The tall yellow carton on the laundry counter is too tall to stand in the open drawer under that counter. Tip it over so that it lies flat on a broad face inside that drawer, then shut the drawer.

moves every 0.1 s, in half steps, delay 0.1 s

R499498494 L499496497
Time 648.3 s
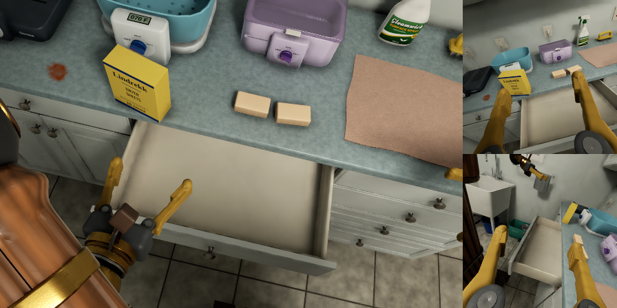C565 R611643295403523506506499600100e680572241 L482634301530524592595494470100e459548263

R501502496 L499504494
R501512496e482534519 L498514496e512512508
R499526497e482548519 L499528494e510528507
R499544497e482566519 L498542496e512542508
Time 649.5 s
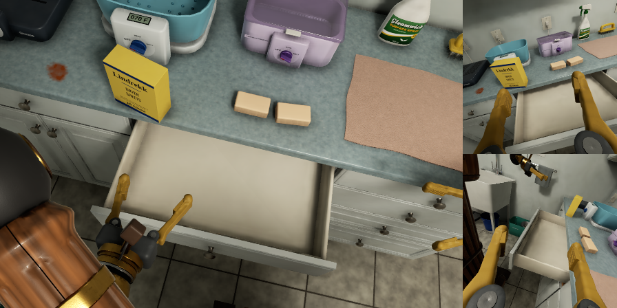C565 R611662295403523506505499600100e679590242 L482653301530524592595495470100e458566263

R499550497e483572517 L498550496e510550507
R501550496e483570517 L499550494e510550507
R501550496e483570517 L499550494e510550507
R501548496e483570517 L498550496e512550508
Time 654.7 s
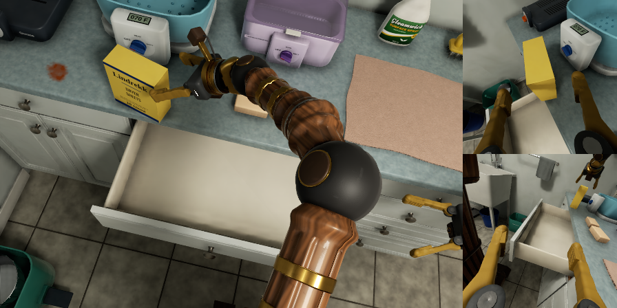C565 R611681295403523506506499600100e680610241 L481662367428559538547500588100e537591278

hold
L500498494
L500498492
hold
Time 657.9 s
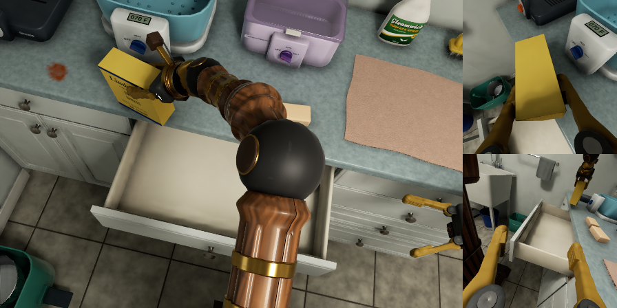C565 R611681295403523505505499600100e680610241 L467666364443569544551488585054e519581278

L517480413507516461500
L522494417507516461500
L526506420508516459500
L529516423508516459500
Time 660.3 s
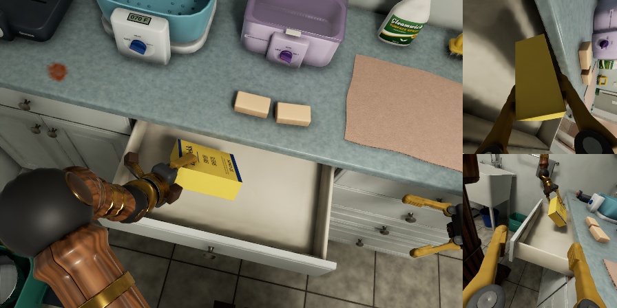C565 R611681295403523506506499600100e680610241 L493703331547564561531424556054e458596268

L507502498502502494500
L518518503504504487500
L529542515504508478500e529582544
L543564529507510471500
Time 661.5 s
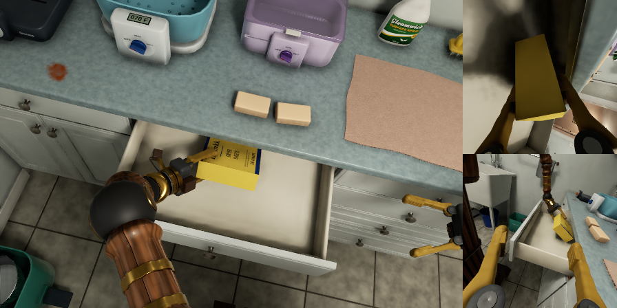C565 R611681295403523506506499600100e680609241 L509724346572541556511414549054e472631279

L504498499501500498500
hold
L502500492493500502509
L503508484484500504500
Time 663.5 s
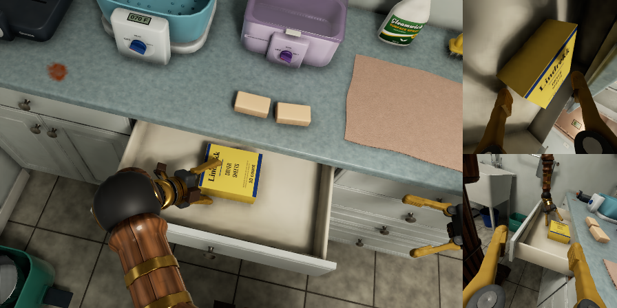C565 R611681295403523506506499600100e680610241 L511730334569558543515430570098e474627281

L484424454511500514500
L481404438515500519500
L478392427517502526491e455390462
L474390417521502529500e460386453
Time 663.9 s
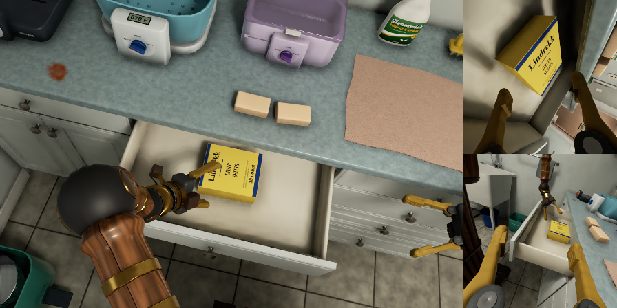C565 R611681295403523505505499600100e680610241 L508717327564561547521427565098e467613277

L472396410523504534471e474392453
L470418404525504535500e496408465
L469444399527504537468e520430487
L466482396528502540500e535470515
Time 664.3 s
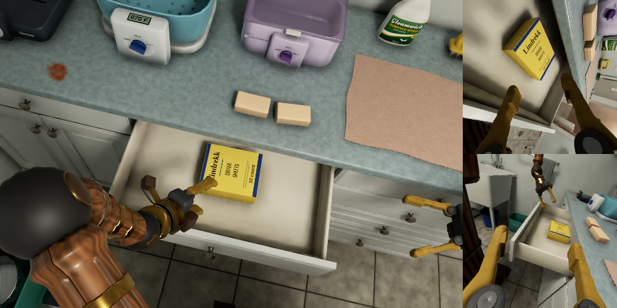C565 R611681295403523505505499600100e679610241 L504701313553565555536424555066e459593267

L462514395527502541466e533516531
L459550398527502541500e522572544
L459578405528502540471e511616549
L464600418528502540500
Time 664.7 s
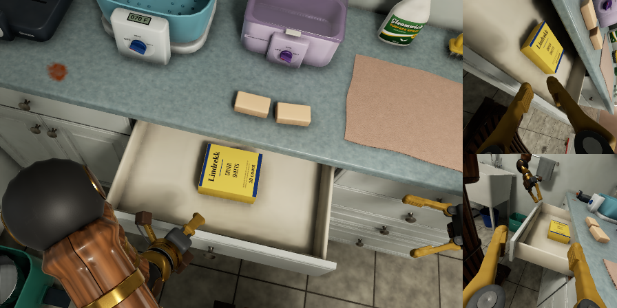C565 R611681295403523506506499600100e680610241 L498704296538566565554427542022e462592269

L468612432528502540485
L473612457528502540500
L477604479525502536500
L486580498521502529500e539602516
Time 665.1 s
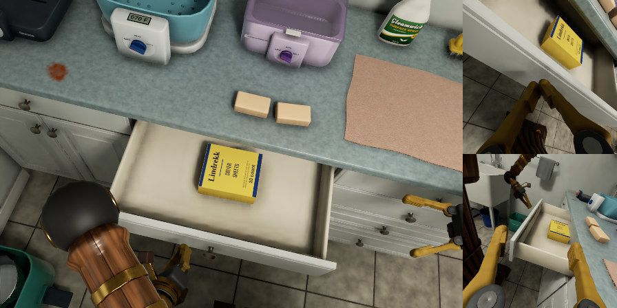C565 R611681295403523506506499600100e680610241 L493722287524561575570435530000e461619274

L492554506515500521500
L496528505507500512500
L498512501
hold
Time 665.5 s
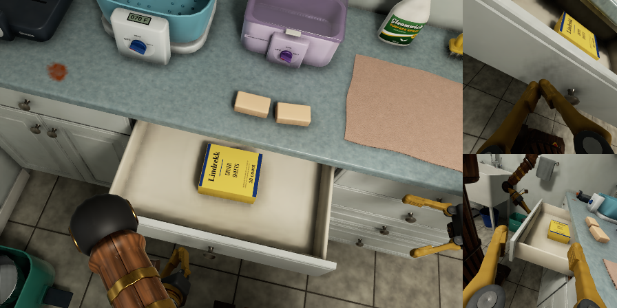C565 R611681295403523506506499600100e680610241 L492731288517557580577441525000e465634275

hold
hold
L504500514
L509502532502500501500
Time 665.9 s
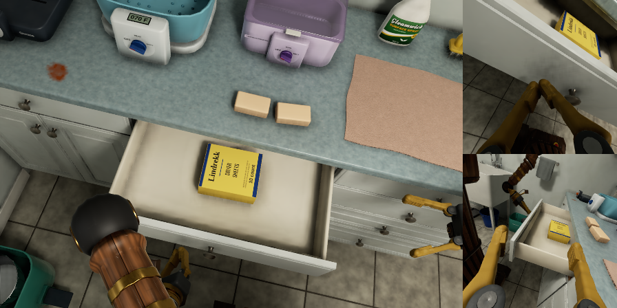C565 R611681295403523506506499600100e680610241 L492731288517558580577442525000e465634275

L515500555
L518500566
L519498585e536470525
L525498607e545466530
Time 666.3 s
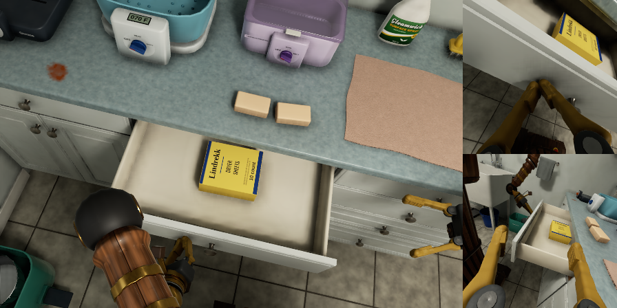C565 R611681295403523506506499600100e680610241 L494732297517557580578442525000e467632276

R501500498 L527498621
L528496623
L526496622
L527494621
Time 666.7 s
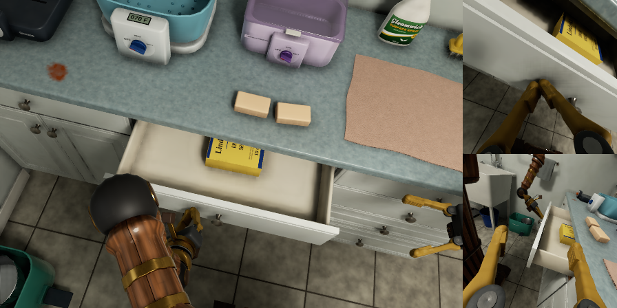C565 R611681295403523506506499600100e680610241 L498732319517557580578442525000e474626281

L527496621
L527496621500500500500
L527496614
L525496605
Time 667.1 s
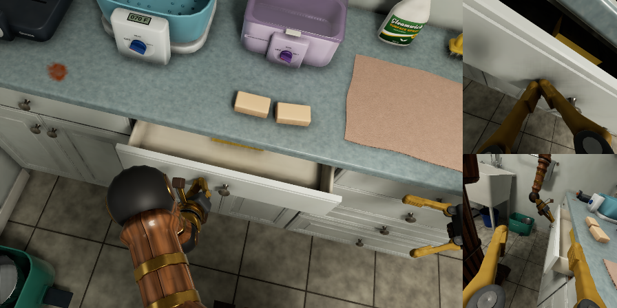C565 R611681295403523506506499600100e680610241 L502732337517557580578442525000e478625283

L520496594
L519496583
L514496565
L512496550
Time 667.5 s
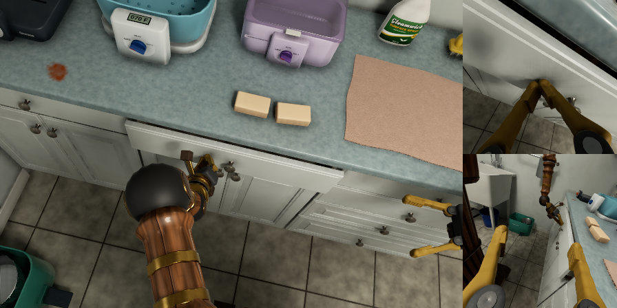C565 R611681295403523506506499600100e680610241 L506732353517558580578442525000e484627285

L509496534
L506496523
L504496514
L503496509
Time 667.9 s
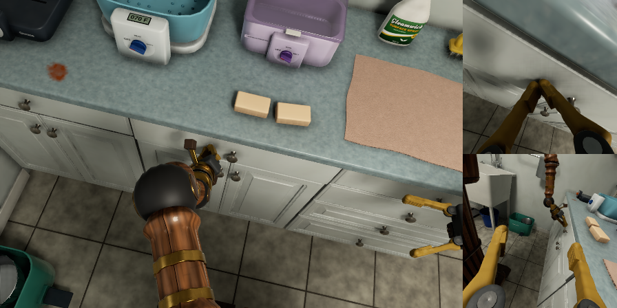C565 R611681295403523506506499600100e680610241 L507732359517558580578442525000e487629285

L502496507
hold
L501496502
hold
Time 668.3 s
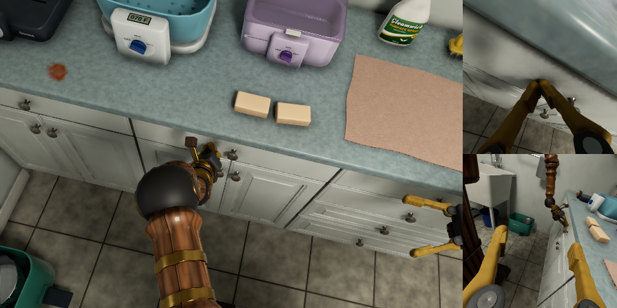C565 R611681295403523506506499600100e680610241 L508732361517558580578442525000e487629285

L501496502
hold
L501496502
hold
L501496504
hold
L502496507
hold
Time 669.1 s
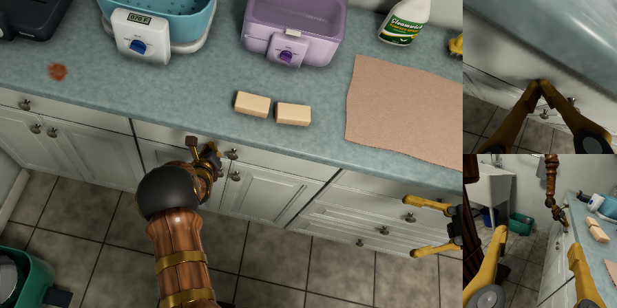C565 R611681295403523506506499600100e680610241 L508731361517558580578442525000e488629285

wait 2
L500492494502500501512
L496488478502500501538e512504501
L492480456e500488500
L490472441502502501540e492480500
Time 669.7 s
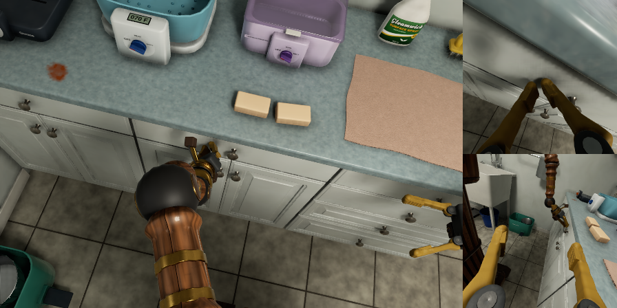C565 R611681295403523506506499600100e680610241 L507732360516558580578442526015e487629285

L485474431500502500526e488476499
L481474430500500500532e486480498
L483474430
L484474433500500500527
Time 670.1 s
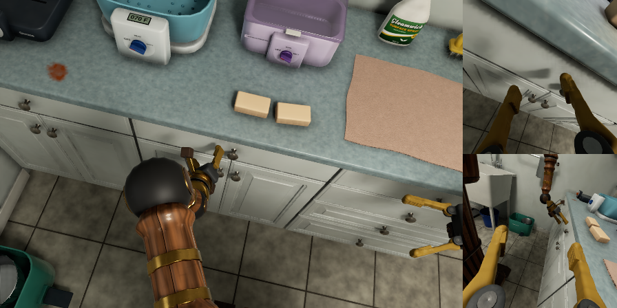C565 R611681295403523506505499600100e680610241 L505727350517557580578442525073e484622285

L488478442
L490482457
L493488473
hold
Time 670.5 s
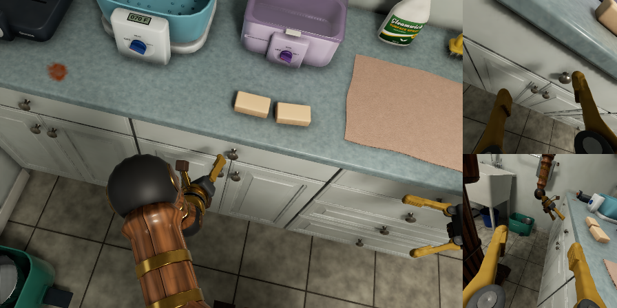C565 R611681295403523506505499600100e680610241 L503723341517557580578442525100e480617283

hold
hold
hold
hold
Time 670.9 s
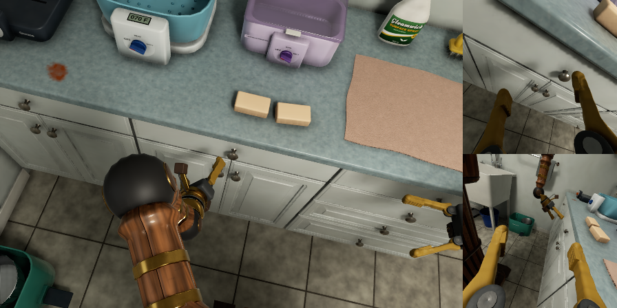C565 R611681295403523506506499600100e680610241 L503723340517557580578442525100e479617283

hold
hold
hold
hold
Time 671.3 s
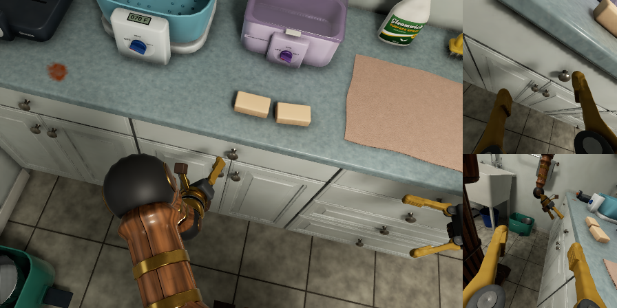C565 R611681295403523506506499600100e680610241 L503723340517557580578442525100e479617283

hold
hold
hold
hold
